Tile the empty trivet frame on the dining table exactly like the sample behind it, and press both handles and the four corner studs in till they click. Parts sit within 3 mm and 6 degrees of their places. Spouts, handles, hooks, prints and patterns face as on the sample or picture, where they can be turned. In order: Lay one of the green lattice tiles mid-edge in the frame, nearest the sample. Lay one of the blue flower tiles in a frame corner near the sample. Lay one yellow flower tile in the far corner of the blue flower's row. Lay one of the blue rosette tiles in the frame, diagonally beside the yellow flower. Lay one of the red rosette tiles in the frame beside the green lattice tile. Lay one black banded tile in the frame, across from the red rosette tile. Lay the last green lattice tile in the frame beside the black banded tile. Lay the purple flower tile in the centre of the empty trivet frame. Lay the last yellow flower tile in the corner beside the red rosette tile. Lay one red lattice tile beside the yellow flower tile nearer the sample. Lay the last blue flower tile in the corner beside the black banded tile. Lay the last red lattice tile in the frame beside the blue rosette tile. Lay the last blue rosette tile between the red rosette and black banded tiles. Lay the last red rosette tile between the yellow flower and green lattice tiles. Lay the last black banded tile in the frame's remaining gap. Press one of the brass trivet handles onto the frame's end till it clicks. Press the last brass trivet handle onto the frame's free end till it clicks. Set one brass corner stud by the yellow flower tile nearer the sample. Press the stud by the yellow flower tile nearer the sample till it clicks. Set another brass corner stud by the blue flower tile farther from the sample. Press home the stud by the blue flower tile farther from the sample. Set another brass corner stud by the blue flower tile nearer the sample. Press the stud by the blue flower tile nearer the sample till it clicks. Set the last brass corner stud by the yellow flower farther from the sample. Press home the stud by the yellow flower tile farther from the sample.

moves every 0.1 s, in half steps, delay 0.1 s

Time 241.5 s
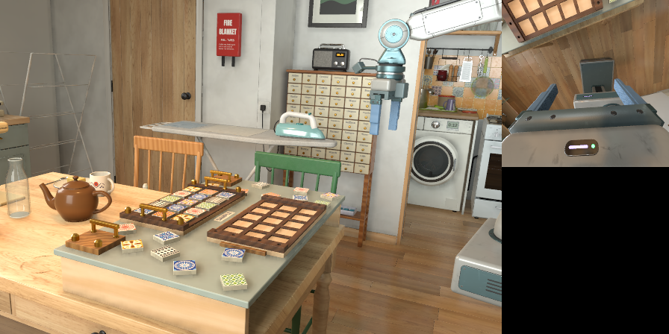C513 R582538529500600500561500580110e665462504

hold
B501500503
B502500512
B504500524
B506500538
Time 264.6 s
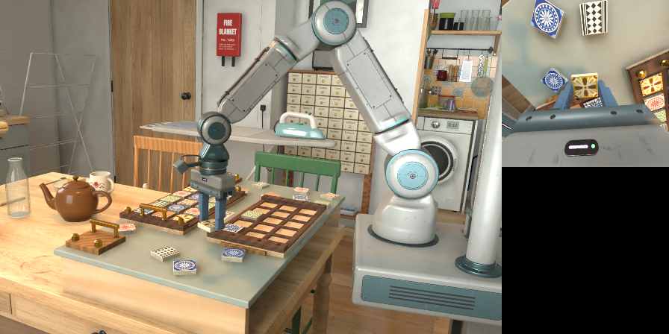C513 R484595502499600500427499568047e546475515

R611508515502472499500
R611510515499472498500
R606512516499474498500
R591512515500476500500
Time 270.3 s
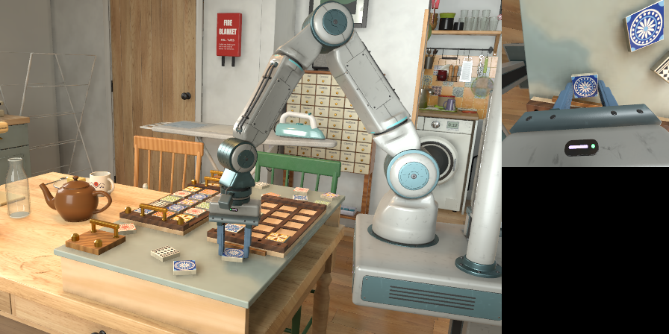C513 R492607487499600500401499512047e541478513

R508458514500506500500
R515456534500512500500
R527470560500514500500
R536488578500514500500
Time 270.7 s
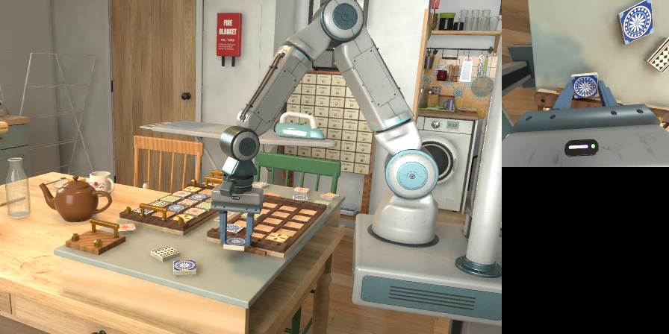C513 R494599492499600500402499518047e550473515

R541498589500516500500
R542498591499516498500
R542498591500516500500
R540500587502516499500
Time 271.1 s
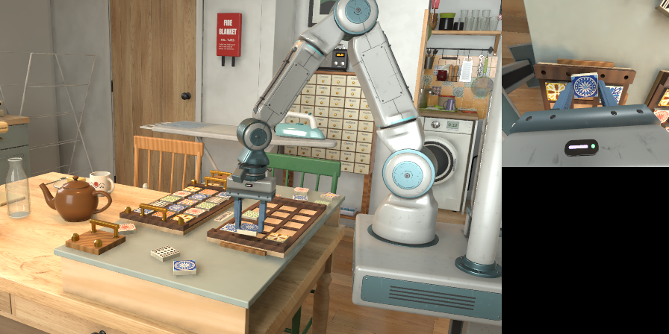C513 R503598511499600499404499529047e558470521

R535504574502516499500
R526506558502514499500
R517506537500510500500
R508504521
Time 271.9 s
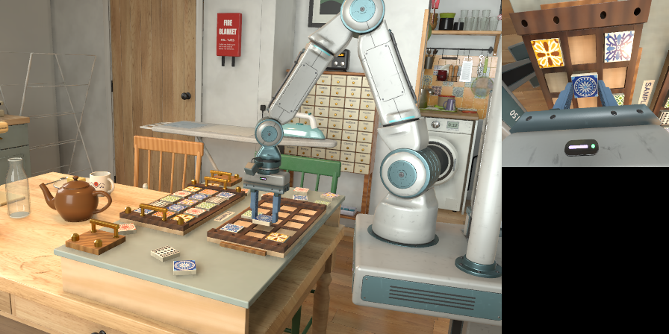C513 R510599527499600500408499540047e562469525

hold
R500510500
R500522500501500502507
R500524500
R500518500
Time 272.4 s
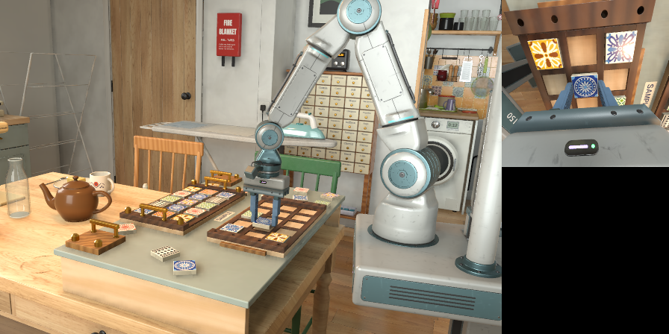C513 R510603527499600500408499540047e559470526

R500510500
R498504501500500500510
R500502500500500500504
hold
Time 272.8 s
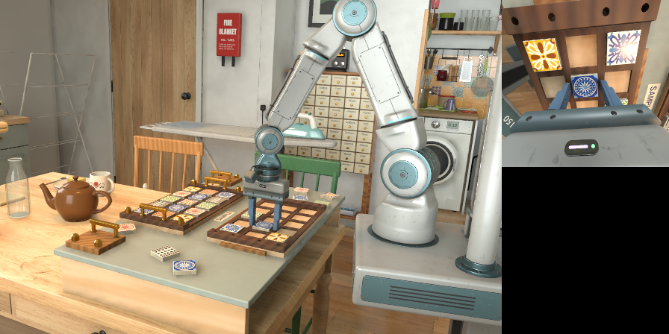C513 R510604527499600500408499540051e558471526

R500500500
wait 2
R500486500
R496474501500502500500
R472472499500508500500
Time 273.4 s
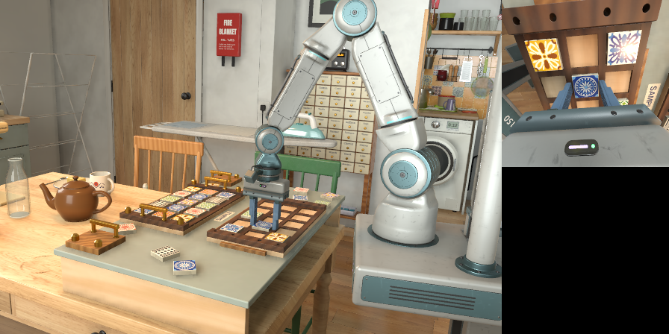C513 R510602527499600500408499540051e560470525

R445480496500514500500
R418484494500520500500
R402484493500522500513
R395484493500522500500
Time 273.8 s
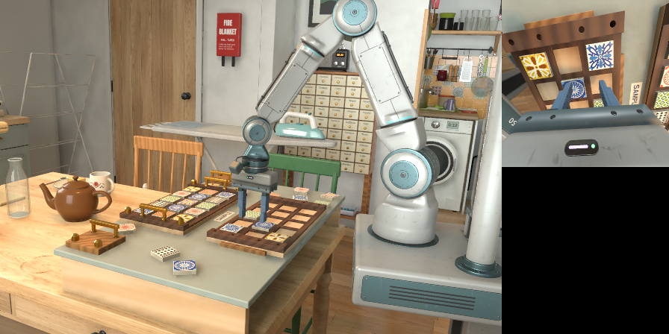C513 R497598526499600501414499550051e553473525

R392484493500522500500
R394482492500522500500
R394482492498522501500
R395484493498522501500
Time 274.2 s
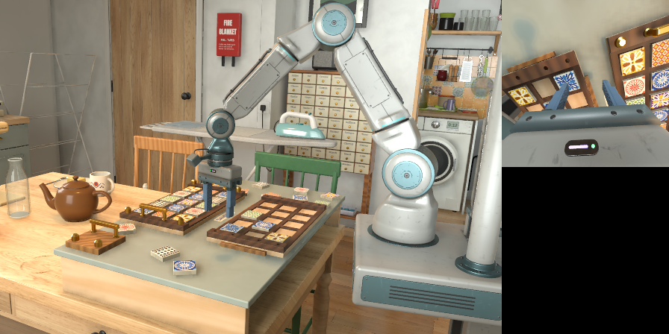C513 R475594524499600500423499564064e541480526

R395486493500522500500
R392490493501522502500
R392492493501522502500
R392492493501522502500
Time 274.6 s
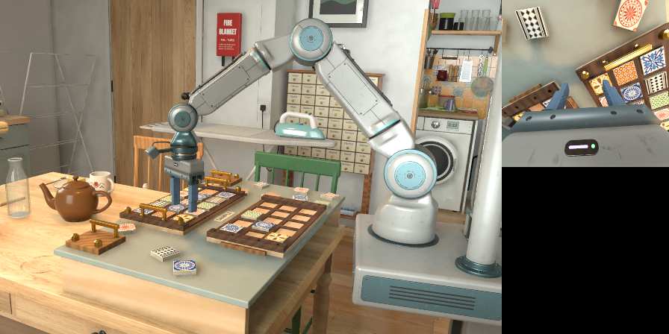C513 R452592523499600500434499575064e527491524

R392492493500522500500
R397506492500522500500
R408524494501522502500
R429544495501520502500
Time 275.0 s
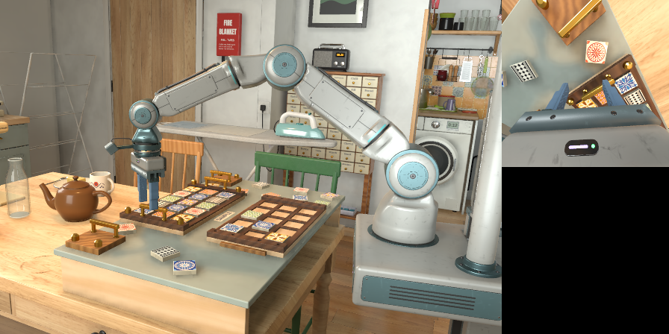C513 R430592521500600500448500585064e513509520

R450554497500518503500
R470544500500514503500
R483522500
R494506499501502502500
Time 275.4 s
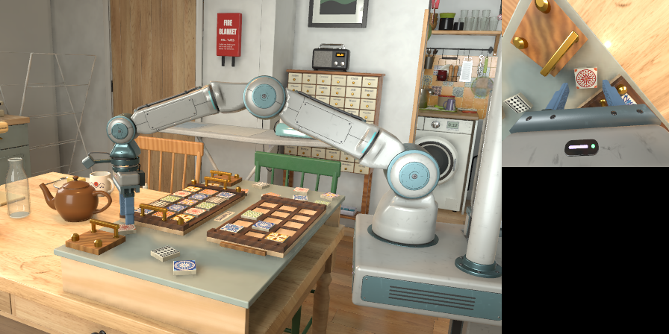C513 R421601521500600500458500591064e507522519

R499502498
hold
hold
hold
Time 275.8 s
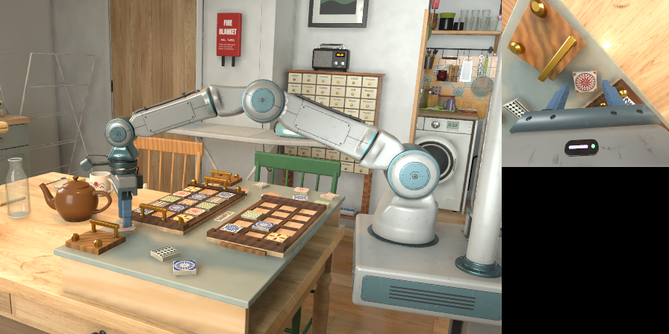C513 R421602520499600501458499591064e506522518

R500514500
R498526501
R498528501
R500518500
R503510500
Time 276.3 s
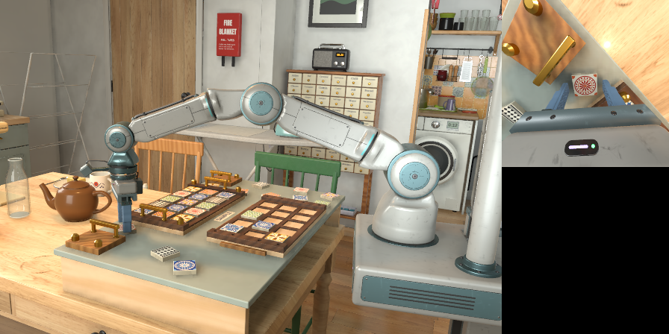C513 R420606521499600501458499591064e506524519

hold
hold
R500500500498502501474
hold
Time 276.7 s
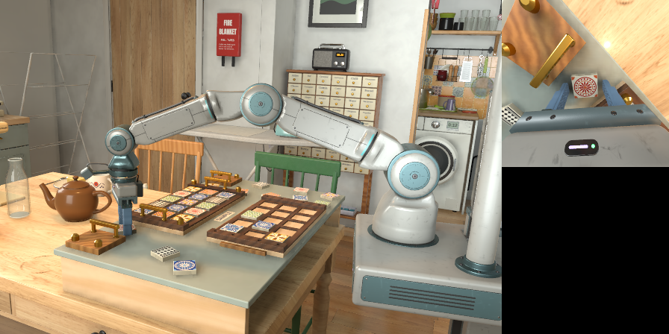C513 R420607521499600501458499591063e506524519

R500500500500500500500
hold
hold
hold
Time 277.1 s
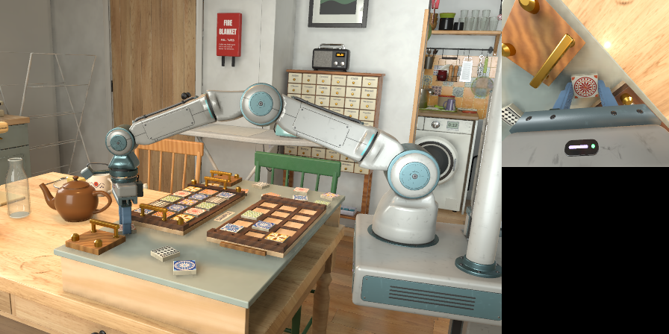C513 R420607521499600501459499591047e506524519

R500474500
R501446502500502500500
R511424504500508500500
R523422510499516498500
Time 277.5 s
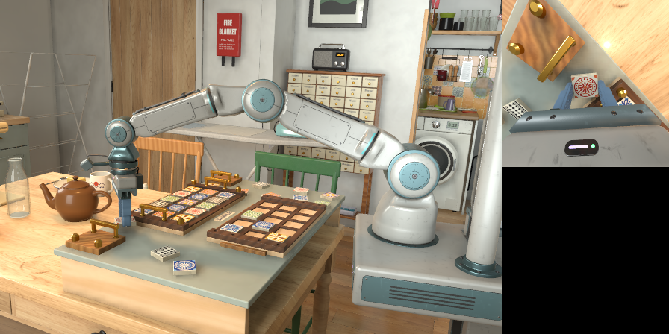C513 R421598521499600501461499592047e508519519

R547436523499520498500
R567458533500522500500
R584486539500524500500
R594504542500524500500
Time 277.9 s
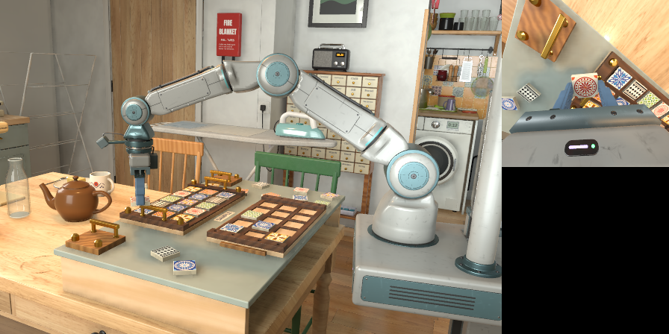C513 R434589527499600500476499597047e518502522

R596510546500522500500
R596504546499522498500
R595504544499522498500
R595510544502524499500
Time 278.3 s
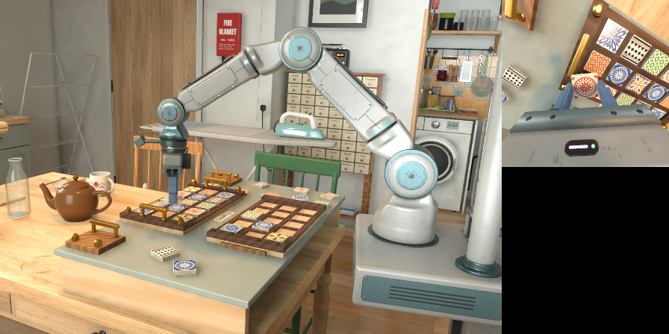C513 R454590536499600500492500600047e531488525

R595512544502524499500
R594514542499522498500
R595514544499522498500
R595514544500522500500
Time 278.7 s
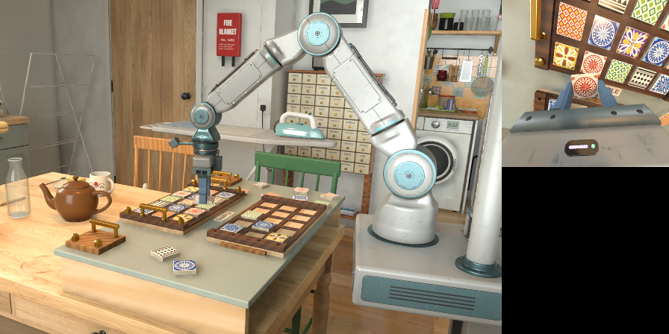C513 R474593546499600500509500600047e541480527

R594512542500524500500
R595514544500524500500
R593514545500522497500
R592512544500522497500
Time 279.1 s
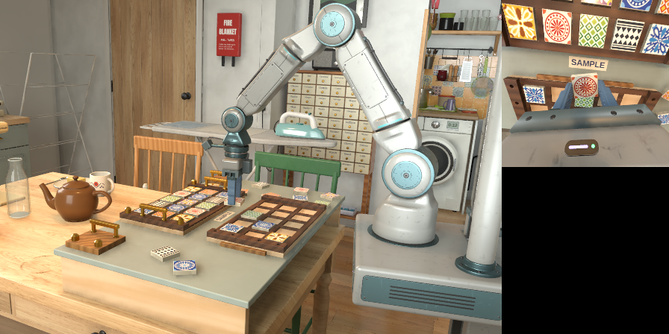C513 R494596555499600501526500597047e551475529

R576512535500522500500
R560512527500520500500
R539508519500514500500
R521506512500508500500
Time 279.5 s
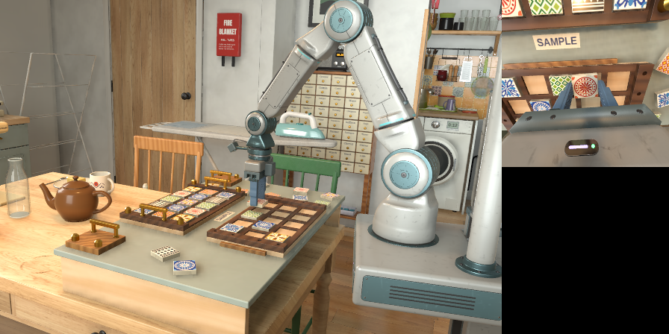C513 R507599561499600500539500592047e556473530

hold
R503502500
hold
hold
hold
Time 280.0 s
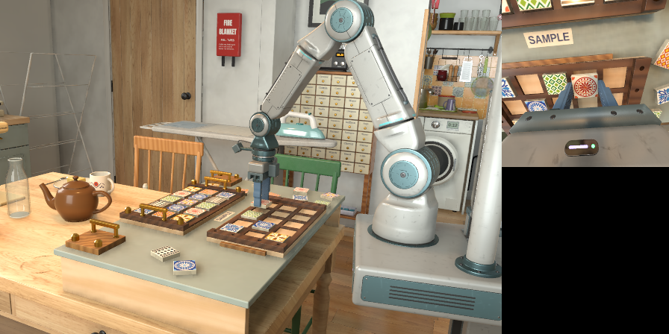C513 R509599562499600500540500592047e556473531

R498510501
R498522501503502500507
R498524501
R500518500501500502500
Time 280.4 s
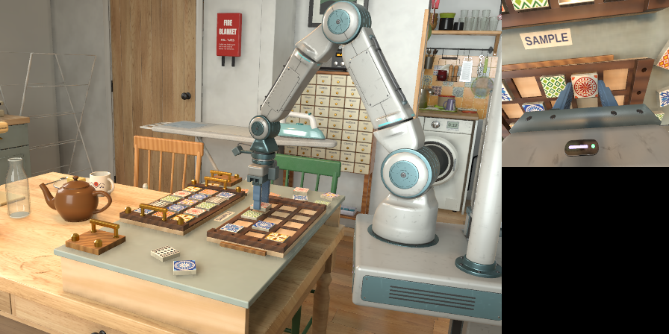C513 R508603562499600502541499591047e554475532

R500510500
R500504500500500500510
R499500498500500500504
hold
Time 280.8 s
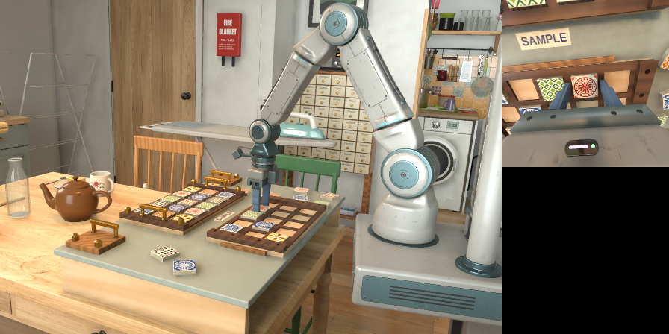C513 R508604562499600502541499591051e553475532

hold
R501500502
hold
hold
hold
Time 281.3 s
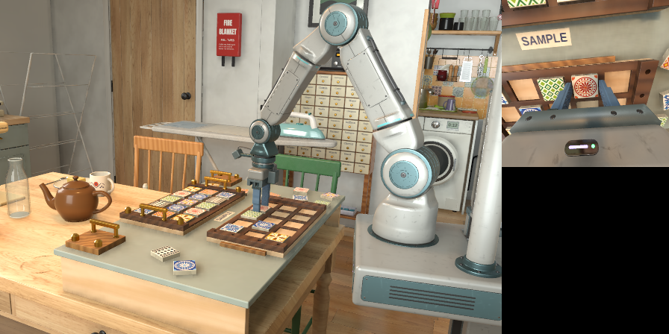C513 R508604562499600502541499591051e553475532

R500486500
R501474504
R500472527500504500500
R500478557500506500500
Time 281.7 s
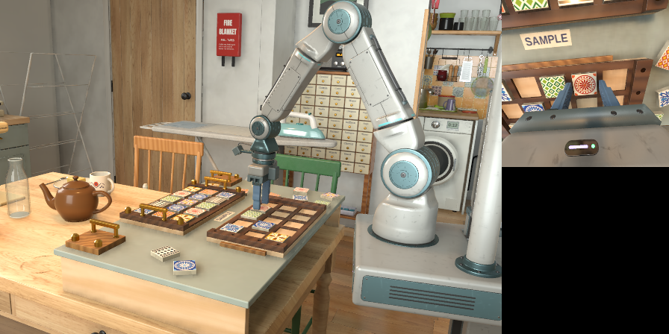C513 R508600564499600502542499591051e555474532

R500484587499508498500
R502486606499510498513
R502490613500510500500
R503494615500510500500
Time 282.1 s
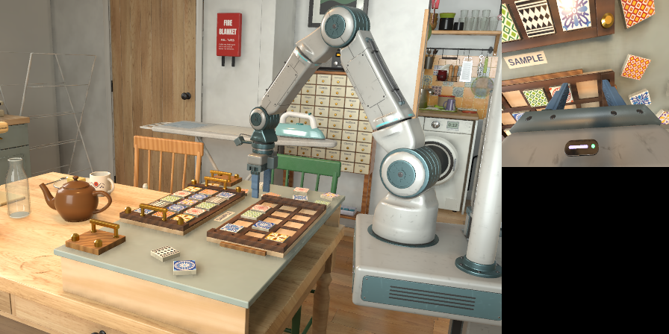C513 R508597585499600501547499588064e555477540

R503498615500510500500
R500500614500510500500
R502504613500508500500
R502506613500508500500
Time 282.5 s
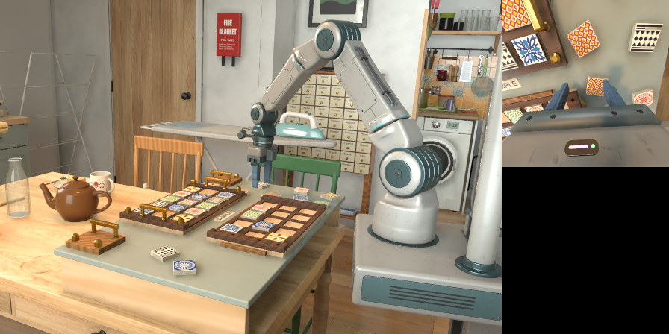C513 R509597609500600500553500585064e552486553

R502510613500510500500
R501514609501510502500
R501516592503510500500
R501514572502508499500
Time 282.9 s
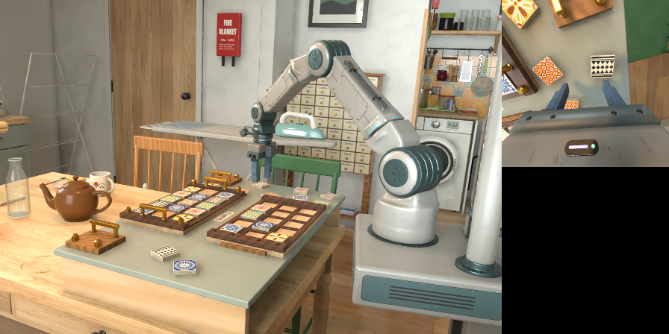C513 R509600632500600500559500580064e550498566

R499510546500506500500
R500508527
R500504510
hold
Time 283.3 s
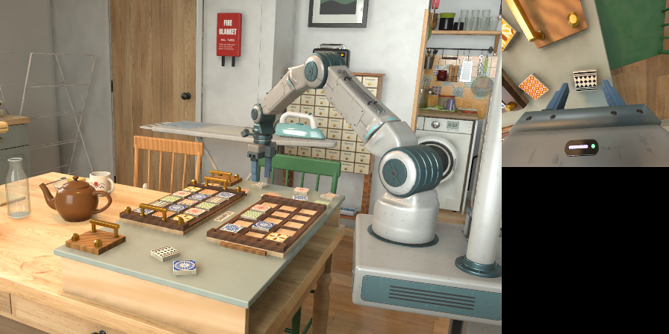C513 R509602638500600500562500579064e549503571

hold
R500500500
hold
R500500500
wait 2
R500514500
R501528502
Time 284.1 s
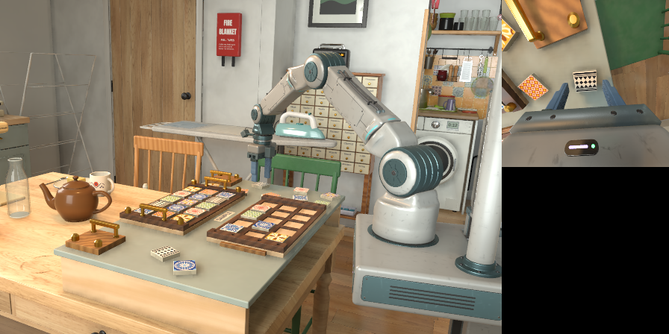C513 R509602638500600501561500579064e549503571

R501530502
R500520500
hold
hold
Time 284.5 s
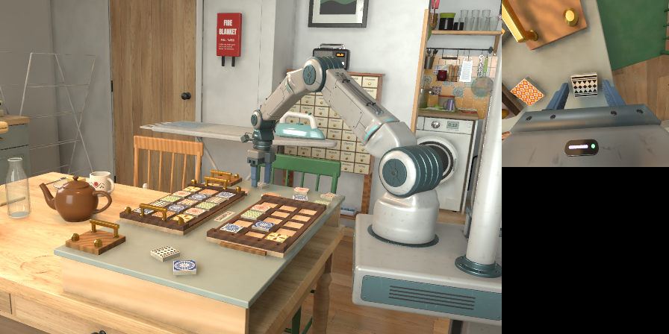C513 R509607639500600500561500579064e549506572

R500500500500500500474
hold
hold
hold
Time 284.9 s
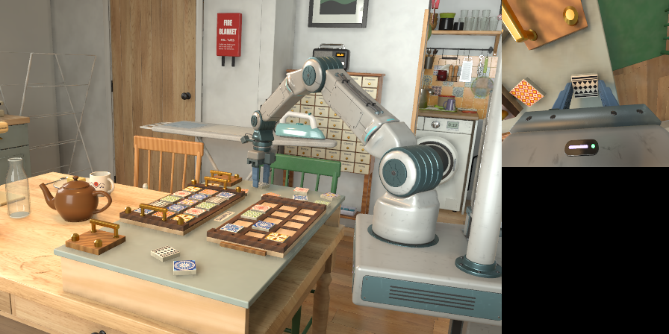C513 R509607639500600500561500579047e549506572

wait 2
R500486500
R502474496
R508470474500498500500
R516476448500494500500
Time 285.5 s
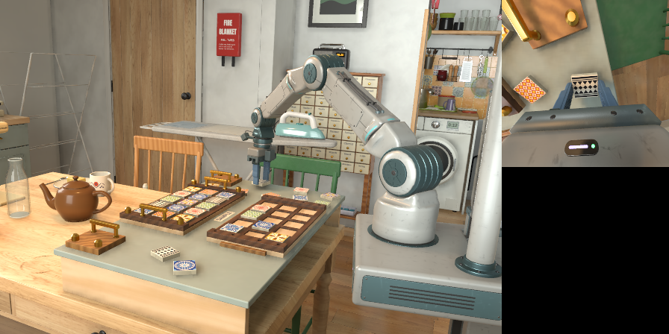C513 R510603637500600500561500579047e550502570

R523478423500492500500
R528480407500492500500
R530482400500494500500
R532486399499494498500
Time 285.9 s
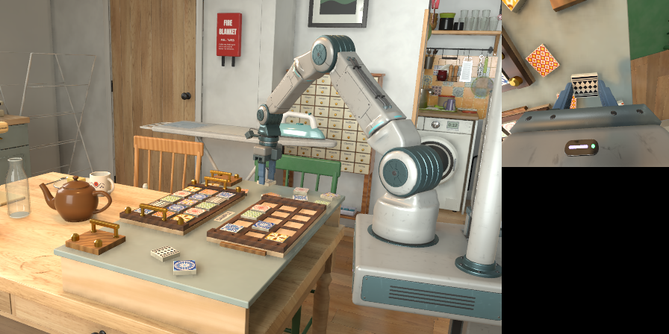C513 R516599619499600501557499582047e554488558

R531490397499492498500
R530490400499492498500
R530492400500492500500
R532494399498492501500
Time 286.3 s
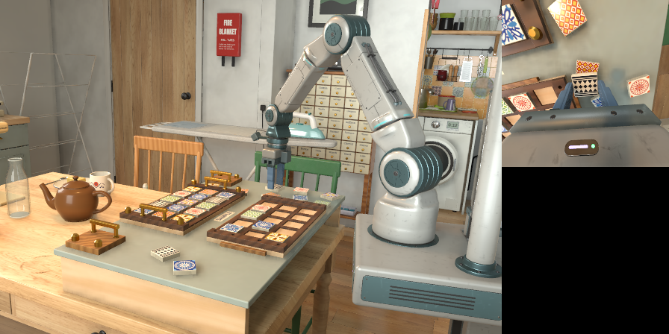C513 R522597597500600501552499585047e560477546

R531496397497492500500
R532496399499494498500
R530500400500494500500
R530502400500492500500
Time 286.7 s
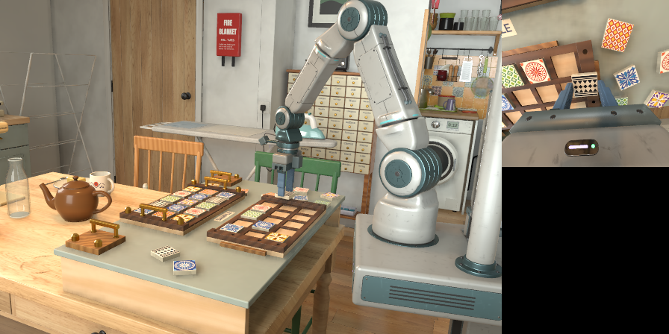C513 R529597576499600501547499588047e566470534

R530504400499492498500
R529506401499492498500
R525508416500492500500
R519508436498494501500
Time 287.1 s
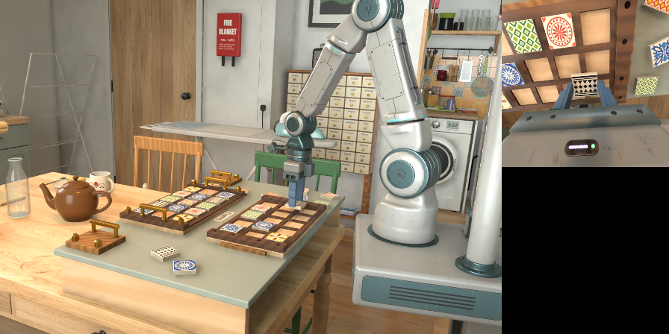C513 R535598556500600501542499591047e572466524

R513508460
R508506477499498498500
hold
R500500497
